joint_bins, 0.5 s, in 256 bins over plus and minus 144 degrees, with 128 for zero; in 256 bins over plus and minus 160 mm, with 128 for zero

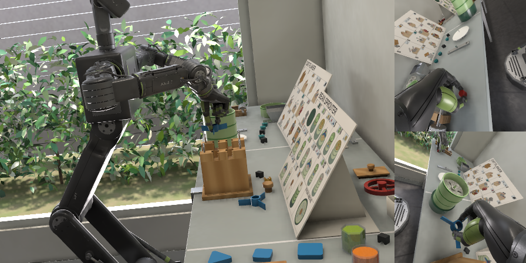R joints 98 81 -97 118 108 -57 -27, 398 -271 163, 0 1 -100, 51 86 0, 13, tips 15 26 124, 15 63 126, 7 45 63, -10 43 56, -22 42 51. L joints 64 87 -88 95 126 -49 -73, 378 416 17, -1 -1 -100, -50 86 0, 5, tips 16 -33 123, 16 -61 125, 7 -44 63, -10 -41 57, -21 -40 52. Torso joints 447. Base. Camera 487 -1898 583, -9 96 -26, 99 6 -13

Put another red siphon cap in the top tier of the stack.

128 128 128 128 128 128 128 0 128 128 128 128 128 128 128 128 128 128 128 128 128 128 128 131 130 132 133 124 124 136 0 127 127 128 128 129 127 128 128 128 128 126 127 128 127 127 128 128 128 128
